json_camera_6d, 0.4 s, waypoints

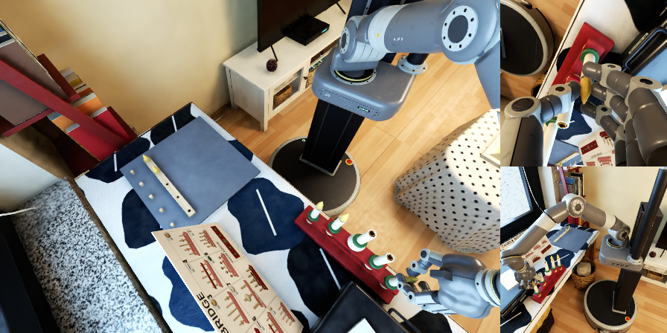R 405 277 569, -11 37 92, -31 87 -38, 11, tips 0 -15 174, 30 7 174, 0 19 178, -30 7 174. Base. Camera 831, -4 -50 -87
{"arm": {"position": [0.405, 0.277, 0.569], "rotation": [0.945, 0.326, -0.018, -0.308, 0.871, -0.382], "gripper": 0.011, "thumb": [0.000, -0.015, 0.174], "index": [0.030, 0.007, 0.174], "middle": [0.000, 0.019, 0.178], "ring": [-0.030, 0.007, 0.174]}, "base": [0.000, 0.000, 0.000]}

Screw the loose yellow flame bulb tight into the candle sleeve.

{"arm": {"position": [0.407, 0.278, 0.568], "rotation": [0.669, 0.714, -0.204, -0.735, 0.596, -0.324], "gripper": 0.000, "thumb": [0.000, -0.003, 0.167], "index": [0.030, 0.006, 0.174], "middle": [0.000, 0.002, 0.173], "ring": [-0.030, 0.006, 0.174]}, "base": [0.001, 0.000, 0.000]}
